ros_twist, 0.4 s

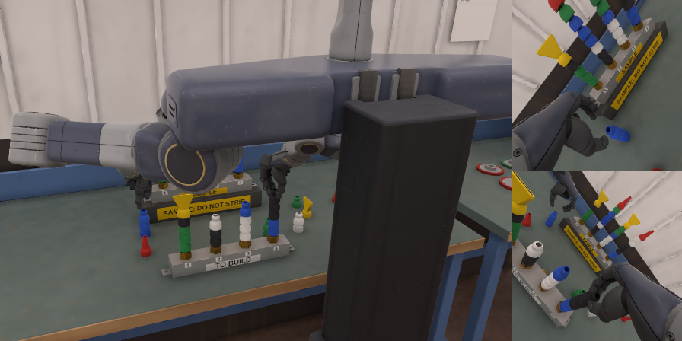R 423 -62 1039, 13 -13 -98, 96 27 10, 12, tips 15 32 124, 24 58 125, 6 59 126, -10 43 55, -22 42 51. L 623 253 968, 12 6 -99, -92 38 -9, 38, tips 15 -20 125, 23 -73 125, 7 -74 125, -10 -40 66, -21 -39 59. Base. Camera -546 363 1555, 86 -33 -40, -35 -94 2

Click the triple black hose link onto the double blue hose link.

right_twist: {linear: {x: 0.000, y: 0.000, z: 0.000}, angular: {x: 0.00, y: 0.00, z: 0.00}}
right_gripper: {position: 0.015}
right_thumb: {thumb_x: -0.006, thumb_y: -0.054, thumb_z: 0.015}
right_index: {index_x: 0.005, index_y: 0.029, index_z: 0.008}
right_middle: {middle_x: 0.001, middle_y: 0.031, middle_z: 0.013}
right_ring: {ring_x: 0.000, ring_y: 0.000, ring_z: 0.000}
right_little: {little_x: 0.000, little_y: 0.000, little_z: 0.000}
left_twist: {linear: {x: -0.002, y: -0.001, z: -0.079}, angular: {x: 0.00, y: 0.00, z: -0.02}}
left_gripper: {position: 0.024}
left_thumb: {thumb_x: 0.000, thumb_y: -0.022, thumb_z: 0.000}
left_index: {index_x: 0.000, index_y: 0.019, index_z: 0.000}
left_middle: {middle_x: 0.000, middle_y: 0.020, middle_z: 0.000}
left_ring: {ring_x: 0.000, ring_y: 0.000, ring_z: 0.000}
left_little: {little_x: 0.000, little_y: 0.000, little_z: 0.000}
cmd_vel: {linear: {x: 0.000, y: 0.000}, angular: {z: 0.000}}
